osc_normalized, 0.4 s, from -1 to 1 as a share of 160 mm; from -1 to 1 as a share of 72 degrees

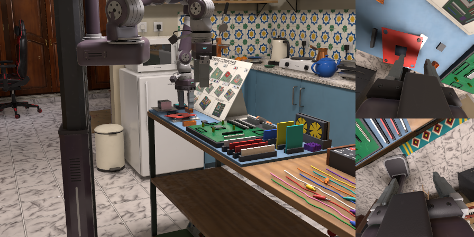R 291 -379 296, 0 0 -100, 0 -100 0, 94. L 335 249 85, 2 -5 -100, 55 -83 6, 54. Base. Camera 39 -1748 512, 12 96 -24, 99 -13 -1

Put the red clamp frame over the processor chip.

[0.000, 0.004, 0.002, 0.000, 0.000, 0.000, -1.00, -0.027, 0.048, 0.005, -0.020, -0.006, -0.031, -0.15, 0.000, 0.000, 0.000]
